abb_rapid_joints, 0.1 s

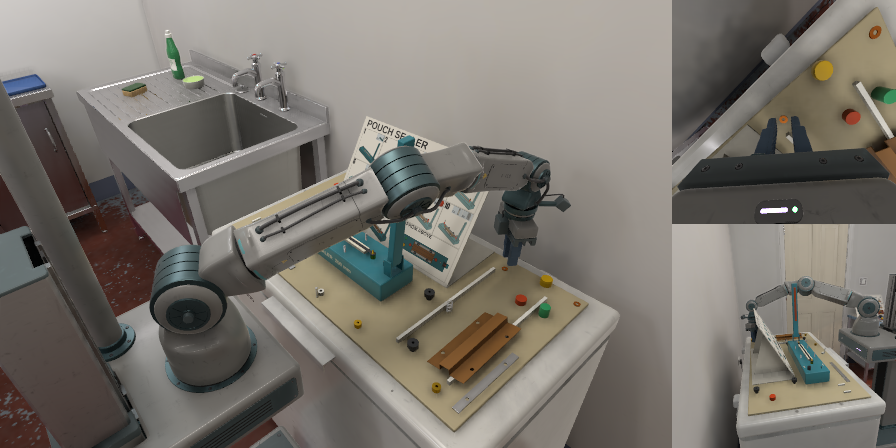R joints 27 66 31 52 -31 68 -145, 727 -169 49, 0 0 -100, -59 -81 0, 20. Torso joints 552. Base. Camera -73 -601 764, 48 66 -58, 78 -62 -6
MoveAbsJ [26.8,66.4,30.8,52.5,-30.6,67.8,-144.5], vmax, fine, tool0;
g_MoveTo 20.2;
Set_torso [551.7];
Set_base [0.0,0.0,0.0];

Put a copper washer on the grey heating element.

MoveAbsJ [26.6,66.8,30.5,51.8,-29.8,68.3,-142.3], vmax, fine, tool0;
